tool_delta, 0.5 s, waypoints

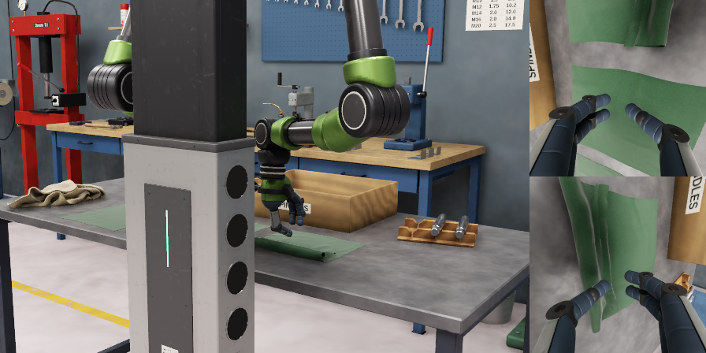R 66 392 1557, 35 83 43, 49 -55 67, 20, tips 0 -20 146, 12 18 146, -12 18 146. L -107 376 1705, 20 94 26, -57 33 -76, 20, tips 0 19 146, 12 -19 147, -12 -18 146. Base. Camera 458, 0 17 99, 100 0 0

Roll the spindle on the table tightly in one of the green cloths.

R514485500498501501501t500500500i500500500m500500500 L487507492501499500499t500501500i500500499m500500500 B500500500
